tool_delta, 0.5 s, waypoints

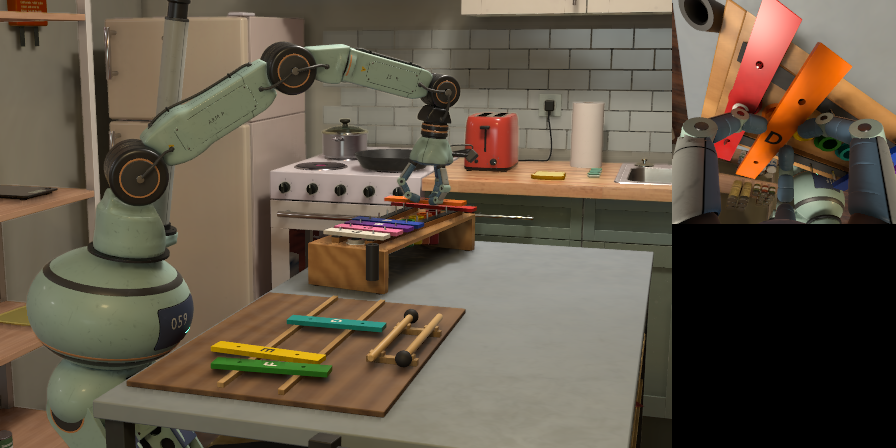R 200 364 2175, -10 100 1, -49 -4 -87, 34, tips 0 -28 133, 19 14 131, -18 14 131. Base. Camera 483, 0 19 98, 100 1 0

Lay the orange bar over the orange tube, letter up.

R501499513499500500485t500505497i499495499m501497498 B500500500
